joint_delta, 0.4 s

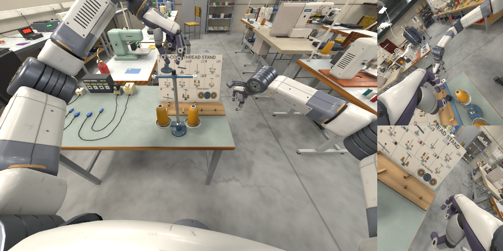R joints 83 36 -82 85 -121 66 -135, 681 -153 141, 0 0 -100, 99 15 0, 41, tips 15 8 117, 15 86 118, 6 44 74, -9 41 66, -22 39 59. L joints 97 35 -60 73 113 -92 -34, 575 135 387, -1 -9 -100, -15 99 -9, 20, tips 15 -30 124, 24 -64 125, 7 -64 125, -10 -41 61, -22 -40 55. Torso joints 609. Camera 127 11 559, 66 10 -74, 15 -99 0

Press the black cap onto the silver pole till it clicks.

R500499500499500500500501t500500500i500500500m500500499r500500500l500500500 L424532563506567561471499t500500500i500500500m500500500r500500503l500500504
